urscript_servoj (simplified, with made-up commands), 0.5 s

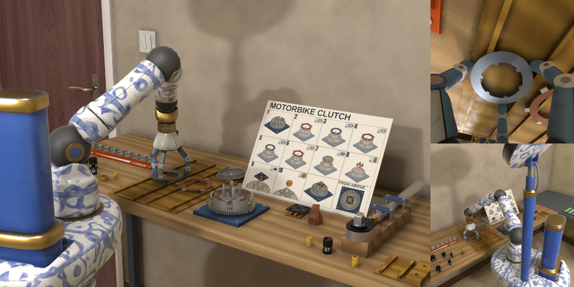R joints 44 52 50 96 -48 55 142, 557 -94 15, 1 1 -100, -47 -88 -1, 106, tips 0 -62 146, 52 29 146, -53 30 146. Torso joints 536. Base. Camera -1280 -765 693, 92 25 -28, 26 -96 0
servoj([0.7710, 0.9159, 0.8813, 1.6668, -0.8358, 0.9635, 2.4798])
rq_move(65)
set_thumb([0.000, -0.062, 0.146])
set_index([0.052, 0.029, 0.146])
set_middle([-0.053, 0.030, 0.146])
set_torso([0.536])
set_base([0.000, 0.000, 0.0000])

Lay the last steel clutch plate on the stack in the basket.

servoj([0.7729, 0.9174, 0.8868, 1.6675, -0.8442, 0.9664, 2.4389])
rq_move(55)
set_thumb([0.000, -0.064, 0.146])
set_index([0.055, 0.032, 0.146])
set_middle([-0.054, 0.032, 0.146])
